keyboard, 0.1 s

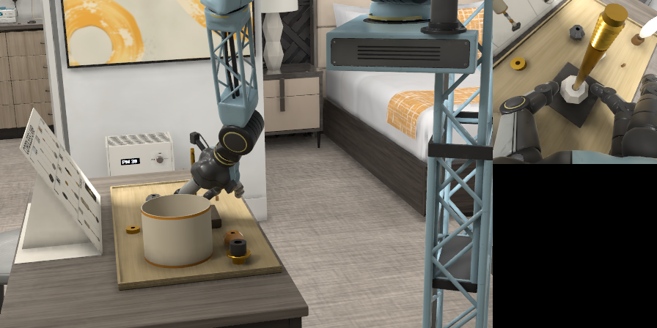R -142 611 1793, -42 73 53, 73 -7 68, 59, tips 0 -42 176, 30 118 162, 0 40 178, -30 115 164. Camera 683, -1 28 96, 100 3 0

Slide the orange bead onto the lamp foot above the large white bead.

> d2 r12 s3 k1 q1 l1 ring 0 1 -1
